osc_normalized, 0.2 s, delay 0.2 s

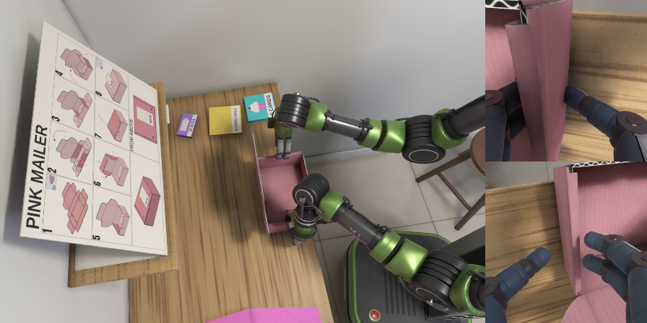R 594 -277 908, 4 26 -96, -22 94 25, 31, tips 0 -24 145, 12 26 149, -12 23 147. L 543 -40 844, 20 -13 -97, -18 97 -17, 3, tips 0 4 142, 12 -16 144, -12 -16 145. Base. Camera 603 268 1966, 9 -42 -90, -99 -10 -5

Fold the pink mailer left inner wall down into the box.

[0.000, 0.001, 0.049, 0.000, 0.000, 0.000, 0.52, 0.000, 0.000, 0.000, 0.000, -0.007, -0.006, 0.000, 0.000, 0.000, 0.104, 0.031, 0.000, 0.000, 0.000, 0.014, 1.00, 0.000, 0.006, 0.004, 0.000, 0.000, 0.000, 0.000, 0.000, 0.000, 0.000, 0.000, 0.000]
